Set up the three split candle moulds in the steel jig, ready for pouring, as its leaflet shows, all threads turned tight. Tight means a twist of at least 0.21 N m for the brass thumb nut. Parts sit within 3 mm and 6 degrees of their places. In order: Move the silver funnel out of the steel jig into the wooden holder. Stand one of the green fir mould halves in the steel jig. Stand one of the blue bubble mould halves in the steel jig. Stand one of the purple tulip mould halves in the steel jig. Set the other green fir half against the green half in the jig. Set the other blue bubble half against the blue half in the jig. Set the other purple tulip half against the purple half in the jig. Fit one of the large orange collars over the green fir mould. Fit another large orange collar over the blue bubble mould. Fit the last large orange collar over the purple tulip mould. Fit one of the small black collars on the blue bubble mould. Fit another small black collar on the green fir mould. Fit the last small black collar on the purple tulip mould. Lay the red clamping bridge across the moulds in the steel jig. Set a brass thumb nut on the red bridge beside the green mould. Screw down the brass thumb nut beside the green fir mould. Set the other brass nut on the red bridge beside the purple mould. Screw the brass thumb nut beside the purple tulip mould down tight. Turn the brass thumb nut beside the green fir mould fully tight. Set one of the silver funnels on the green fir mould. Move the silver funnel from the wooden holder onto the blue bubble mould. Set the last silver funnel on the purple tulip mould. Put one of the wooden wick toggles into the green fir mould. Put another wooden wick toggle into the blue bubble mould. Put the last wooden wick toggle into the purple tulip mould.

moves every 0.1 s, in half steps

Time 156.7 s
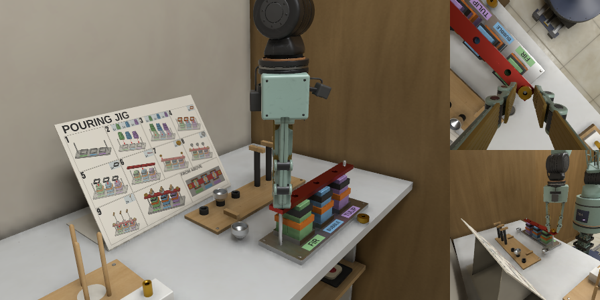C519 R525578412500600500500500400036e580395380

R500500500500418500500
R500500500500418500500
R500500500500418500500
R500500500500418500500
R500500500500418500500
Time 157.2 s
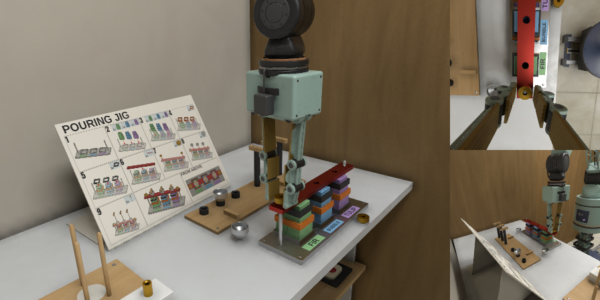C519 R525578412500600500570500429036e580395379

R500500500500418500500
R500500500500418500500
R500500500500418500500
R500500500500418500500
R500500500500420500500
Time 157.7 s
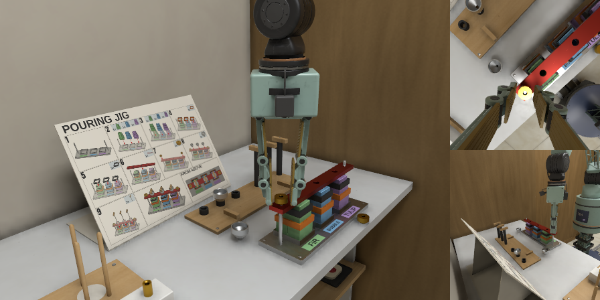C519 R525578412500600500600500490036e580395379

R500500500500420500500
R500500500500418500500
R500500500500418500500
R500500500500418500500
R500500500500418500500
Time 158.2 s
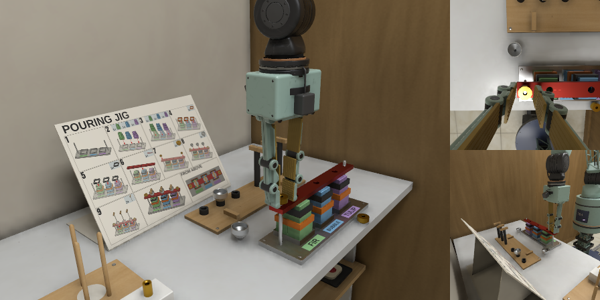C519 R525578412500600500573500568036e580395380

R500500500500418500500
R500500500500420500500
R500500500501420498500
R500500500501418498500
R498500499500418500500
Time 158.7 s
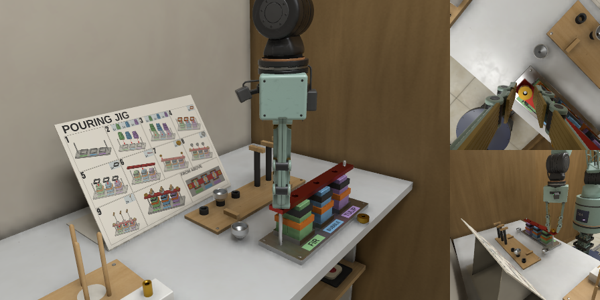C519 R524578412500600500505500600036e580395379

R499500502500418500500
R500500500500418500500
R500500500500418500500
R500500500500420500500
R500500500500420500500
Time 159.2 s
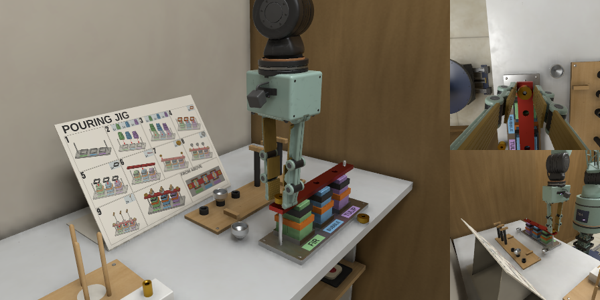C519 R524578412500600500434500575036e580395379

R500500500500418500500
R500500500500418500500
R500500500500418500500
R500500500500420500500
R500500500500418500500
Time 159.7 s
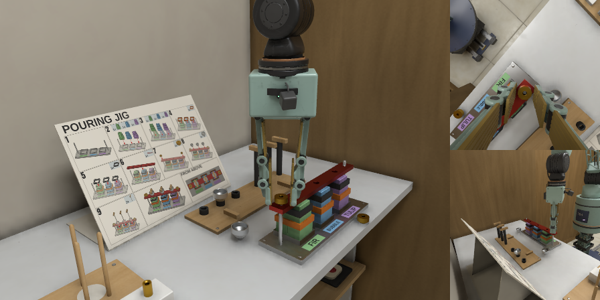C519 R524578412500600500400500508036e580395379

R500500500500418500500
R500500500500418500500
R500500500500418500500
R500500500500420500500
R500500500500426500480
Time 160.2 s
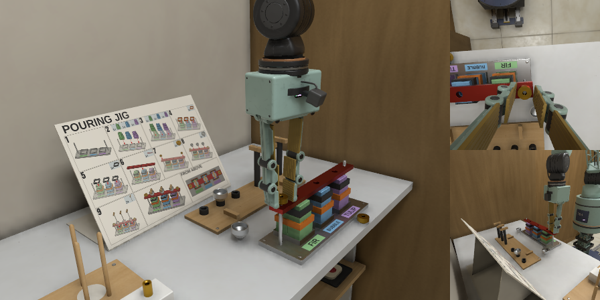C519 R524578412500600500422500437036e580395379

R500500500500456500500
hold
hold
R500500500500508500500
R500500500500538500500
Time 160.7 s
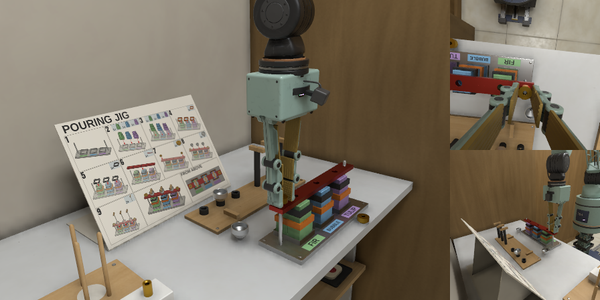C519 R525578412500600500427500431026e580395379

R500500500500568500500
R500500500500580500500
R500500500499582502500
R500500500499582502500
R500500500500582500500
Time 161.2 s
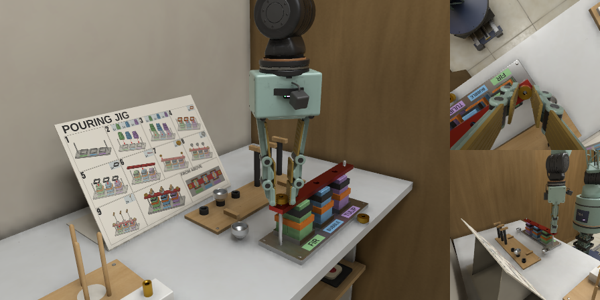C519 R525578412500600500400500500026e580395380

R498500499500582500500
R498500499500582500500
R498500499499580502500
R500500500500582500500
R500500500500582500500
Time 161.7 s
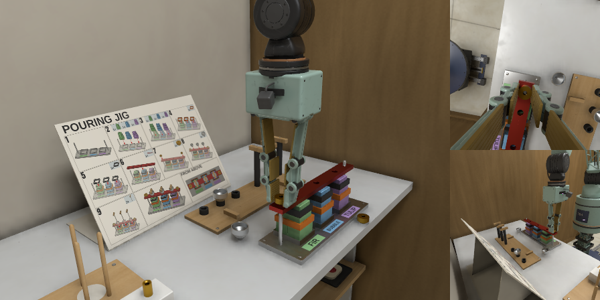C519 R525579412500600500428500569026e580395379

R498500499500582500500
R498500499499582502500
R498500499499582502500
R500500500500582500500
R500500500500582500500
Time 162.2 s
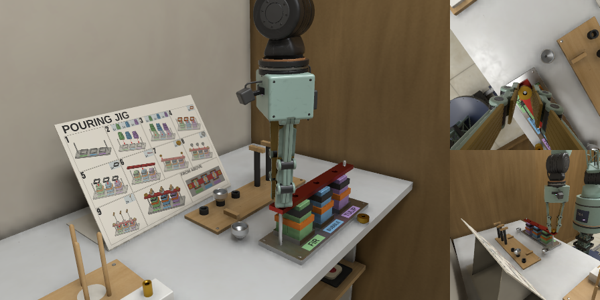C519 R525579412501600500497500600026e580395380

R498500499500582500500
R498500499500582500500
R498500499500582500500
R500500500500582500500
R500500500501582503500
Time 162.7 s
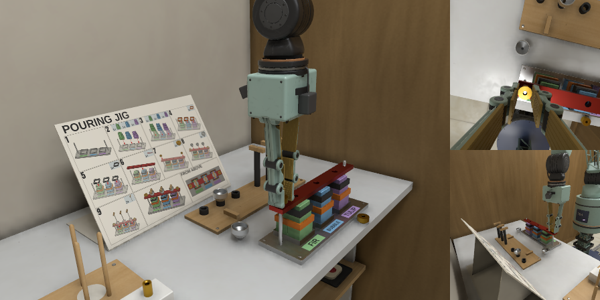C519 R525579412500600500567500574026e580395380

R500500500500580500500
R500500500500582500500
R500500500498582499500
R500500500499582502500
R500500500500582500500
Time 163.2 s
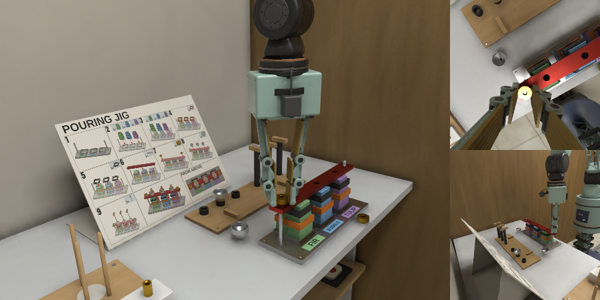C519 R525579412500600499600500506026e580395380

R500500500502582501500
R500500500500582500500
R500500500500582500500
R500500500500582500500
R498500499500582500500
